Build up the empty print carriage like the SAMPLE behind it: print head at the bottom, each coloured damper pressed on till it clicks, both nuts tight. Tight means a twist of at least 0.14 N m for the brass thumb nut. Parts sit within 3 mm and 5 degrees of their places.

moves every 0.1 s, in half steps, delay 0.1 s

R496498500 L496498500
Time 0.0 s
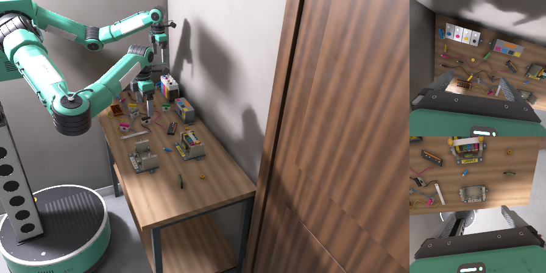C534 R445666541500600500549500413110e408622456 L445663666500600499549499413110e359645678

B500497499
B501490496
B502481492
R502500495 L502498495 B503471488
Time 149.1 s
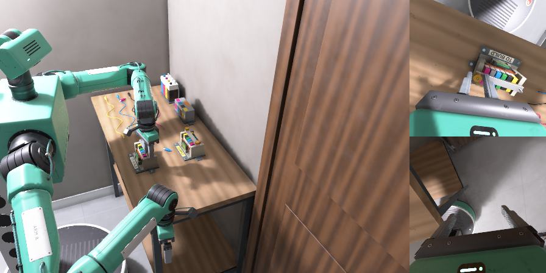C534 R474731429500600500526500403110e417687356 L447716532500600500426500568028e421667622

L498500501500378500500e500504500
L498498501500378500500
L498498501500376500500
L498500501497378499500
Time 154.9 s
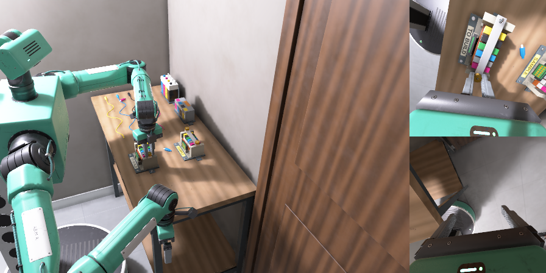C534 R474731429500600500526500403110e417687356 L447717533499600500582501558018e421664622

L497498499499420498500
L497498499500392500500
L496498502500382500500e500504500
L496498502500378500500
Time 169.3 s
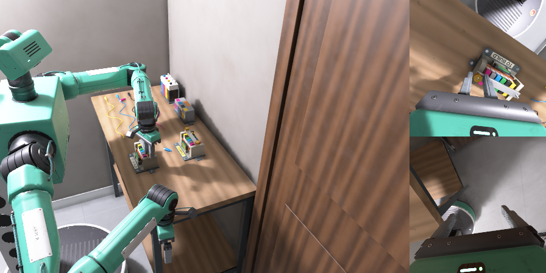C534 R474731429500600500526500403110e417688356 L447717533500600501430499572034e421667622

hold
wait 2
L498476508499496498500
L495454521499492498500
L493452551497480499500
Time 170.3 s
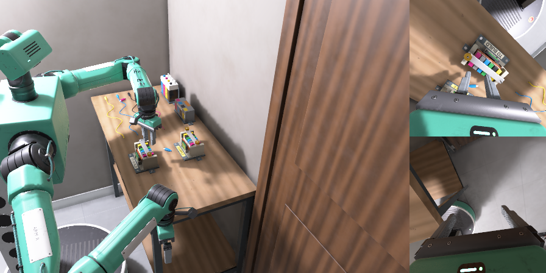C534 R474731429500600500526500403110e417687356 L445709550501600500416501554034e407662638

L484498624500454500500e401500570
L483500627500454500500e395502567
L483500627501454502500e398500556
L485498626501452502500e397496550
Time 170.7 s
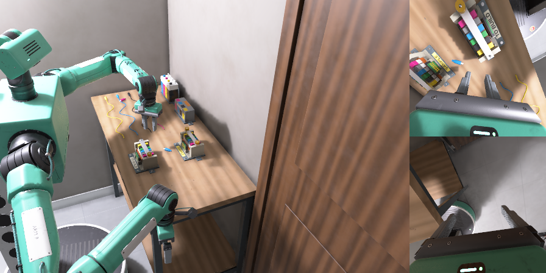C534 R474731429500600500526500403110e417688356 L443709575501600499403501524034e385662652

L486498627502452499500e401494539
L485498626502452499500
L482498625502452499500
L483500627501452502500
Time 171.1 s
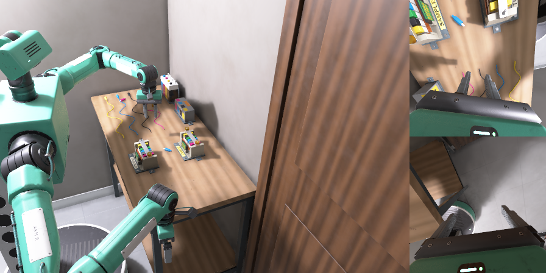C534 R474731429500600500526500403110e417688356 L440708601501600500401501489034e364661660

L483500627500454500500
L483500627500454500500
L483498627502452499500
L484498624503452501500e453492505
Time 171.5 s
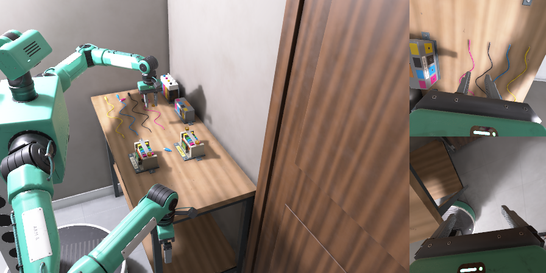C534 R474731430500600500526500403110e417688356 L437709628500600499410500457034e349661662

L484500624503454501500
L485504621500454500500
L485514617500456500500
L488534597502462499500
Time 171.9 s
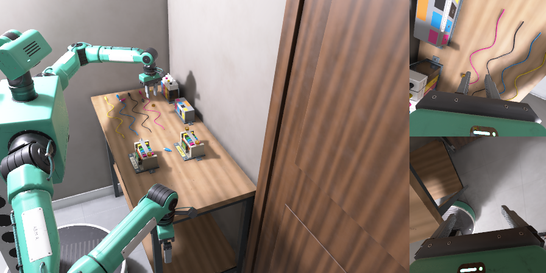C534 R474731430500600500526500403110e417688356 L435709653500600499430499429034e341661662

L491552573502472499500
L495556541502484499500
L496548518
L497528504
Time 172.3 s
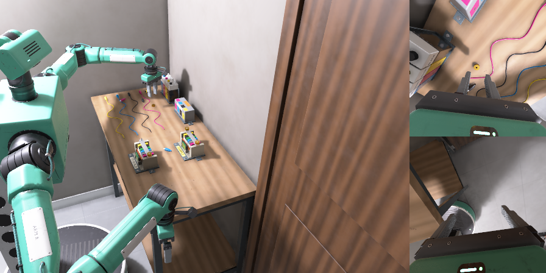C534 R474731430500600500526500403110e417688356 L434720667500600500443500418034e340663662

L497510499
hold
hold
hold
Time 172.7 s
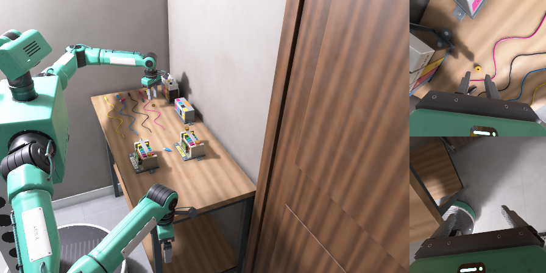C534 R474731430500600500526500403110e417688356 L433722667500600500443500418034e340663662

hold
L501496497
L500496496
hold
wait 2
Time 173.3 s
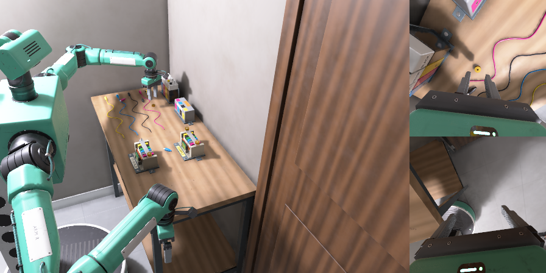C534 R474731430500600500526500403110e417688356 L434722666500600500443500418034e340663662

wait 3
L499514498
L497532499
L497544499
L498546501
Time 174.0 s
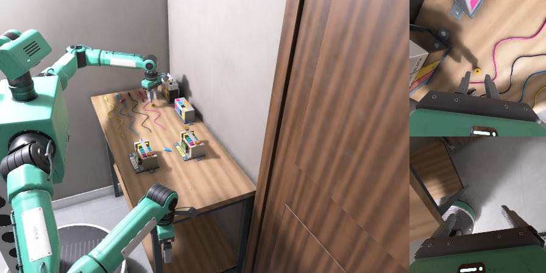C534 R474731430500600500526500403110e417688356 L433728666500600500443500418034e340664662

L500540500
L499530498e512500501
L499516498
hold
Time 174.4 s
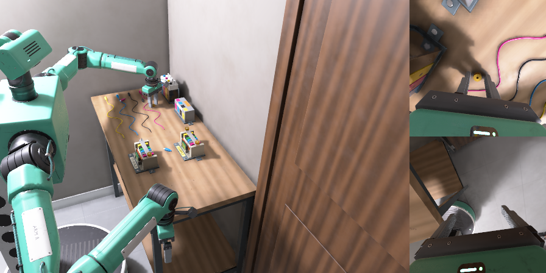C534 R474731430500600500526500403110e417688356 L434735667500600500443500418034e341664662

hold
hold
L497498499500500500466
hold
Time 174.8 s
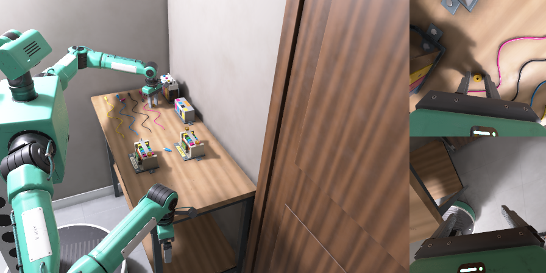C534 R474731430500600500526500403110e417688356 L434735667500600500443500418020e341665662

hold
hold
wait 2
L499474498
L499446498500498500500
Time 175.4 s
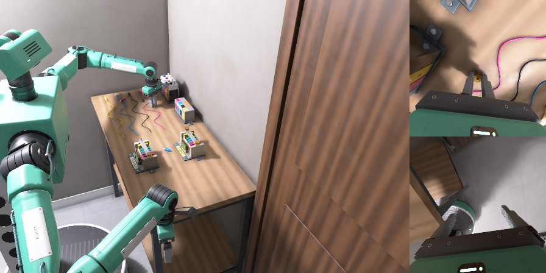C534 R474731430500600500526500403110e417688356 L434735666500600500443500418018e341664662

L499412494
L499396485500494500500
L501400459500480500500
L501420429500466500500
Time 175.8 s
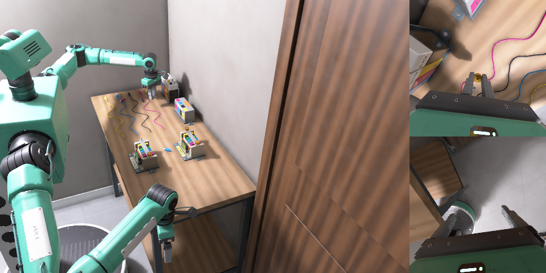C534 R474731430500600500526500403110e417688356 L434717664500600500446500416018e340661662

L500450402500454500500
L501474386500448500500
L501494377498444501500e526496502
L501498377497442499500
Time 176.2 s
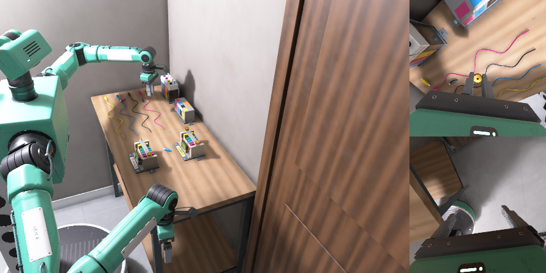C534 R474731430500600500526500403110e417688356 L434708644500600501477501403018e343660662

L502498379497442499500
L501500377497444499500
L501500377497442499500
Re501504502 L502500379497442499500e568500491
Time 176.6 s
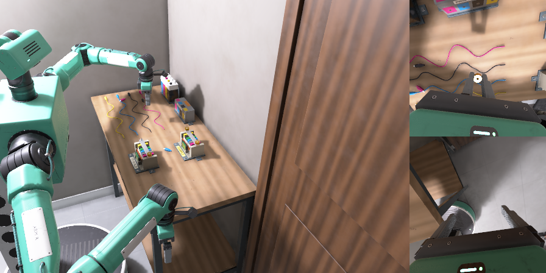C534 R474731430500600500526500403110e417688356 L434708619500600501518501402018e353661662

L502500379497442499500e576496489
Re503500501 L502498379500442500500
L502498379500442500500
L502498379497444499500
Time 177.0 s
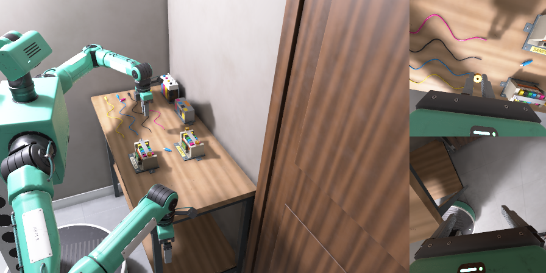C534 R474731429500600500526500403110e417687356 L434708594500600501556501417018e370660658

L499502387497448499500
L499500399497450499500
L498504406497454499500
L498510415497458499500
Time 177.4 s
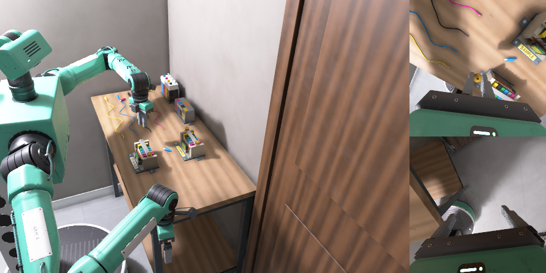C534 R474731429500600500526500403110e417687356 L434708571500600500582500443018e389661650

L500520436500468500500
L499524460500480500500
L499516480
L497506495
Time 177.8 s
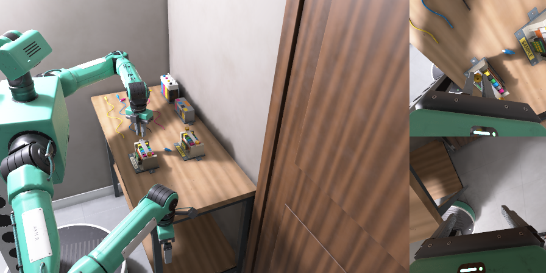C534 R474731429500600500526500403110e417687356 L434712559499600501592501460018e398663645

hold
hold
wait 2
L497498504
hold
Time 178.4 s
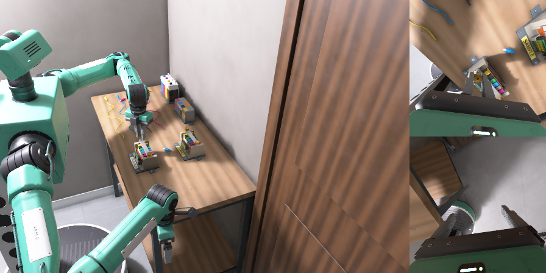C534 R474731429500600500526500403110e417687356 L434713559500600500592500460018e398663645

L497498504
hold
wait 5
L497500499
L497502499
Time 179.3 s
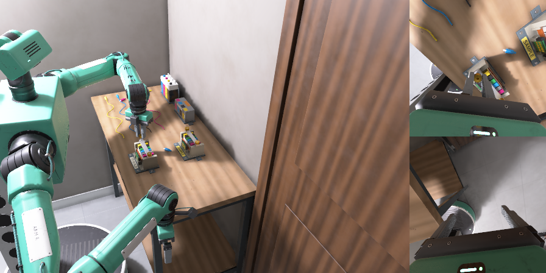C534 R474731429500600500526500403110e417687356 L434713560500600500592500460018e397663645

L499504498
L498508501
L498508501
L498508501
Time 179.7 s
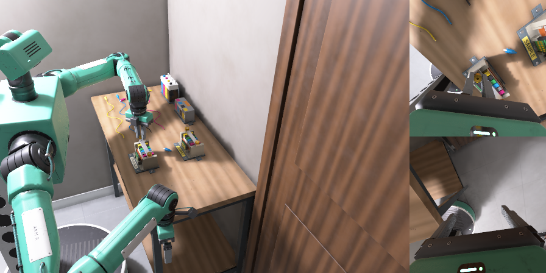C534 R474731429500600500526500403110e417687356 L434715559500600500592501460018e397664645

L498508501
L498508501
L498508501
L498506501
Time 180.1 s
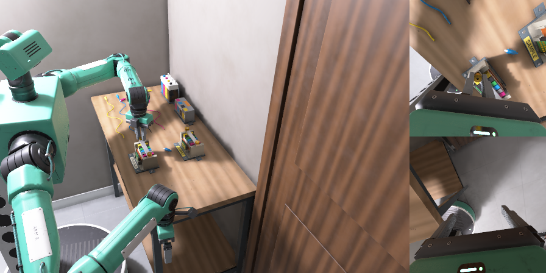C534 R474731429500600500526500403110e417687356 L434716559499600500592501460018e397665645

L498498501
hold
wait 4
L497498499500534500500
L497498499500572500500
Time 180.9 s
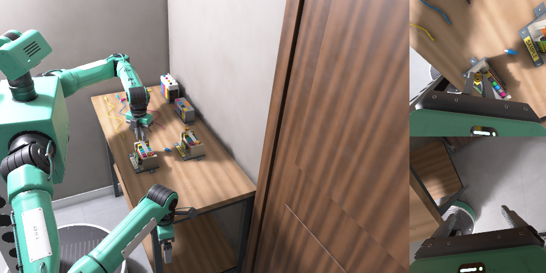C534 R474731429500600500526500403110e417687356 L434716559500600500591501459018e397665645

L497498499500600500500
L498498501500610500500
L498498501500614500500e500496500
L496498502500614500500
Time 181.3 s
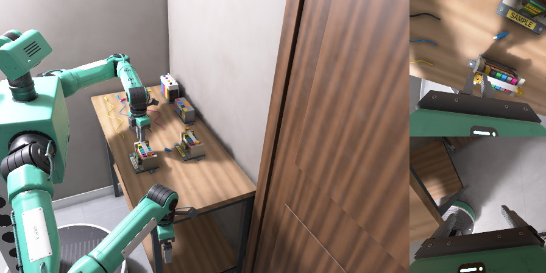C534 R474731429500600500526500403110e417687356 L434716559500600500542500409018e397665645

L496498502500614500500
L496498502502614499500
L496498502502614499500e502492499
L496498502502616499500
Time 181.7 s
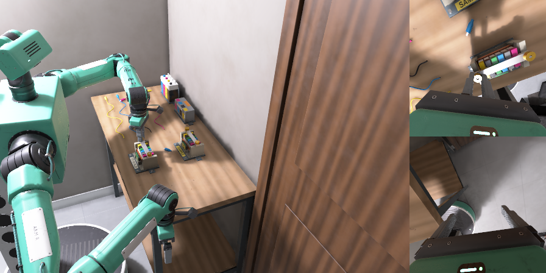C534 R474731429500600500526500403110e417687356 L434716559500600500463500407018e397665645

L496498502502614499500
L496498502502614499500
L496498502502614499500
L496498502502614499500e502492499
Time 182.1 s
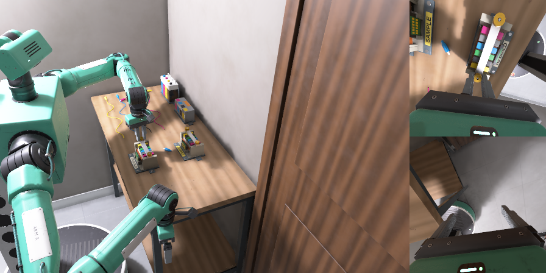C534 R474731429500600500526500403110e417687356 L434716559500600500407500464018e397665645

L498498501502616499500
L498498501502614499500
L499498503502614499500
L499498503502614499500
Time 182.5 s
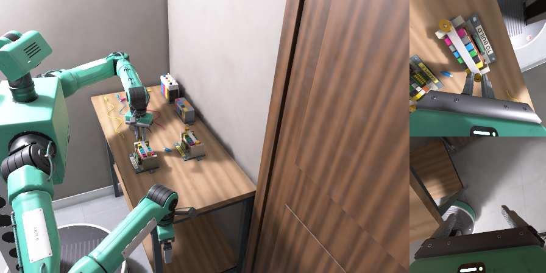C534 R474731429500600500526500403110e417688356 L434716559500600500410500543018e397664645

L499498503501614497500e498494501
L498498501501614497500
L498498501502614499500
L498498501502614499500
